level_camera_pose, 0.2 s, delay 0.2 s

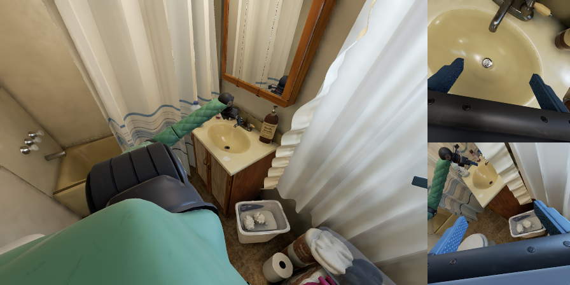R 498 284 174, -26 53 81, 94 33 8, 110. L 123 551 853, 27 90 35, 79 0 -61, 110. Camera 1496, 0 66 75, 100 0 0
R624571294474553581594533508110 L531638463527590535579500439110

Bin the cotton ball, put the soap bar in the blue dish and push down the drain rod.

L528637459525590534580500440110
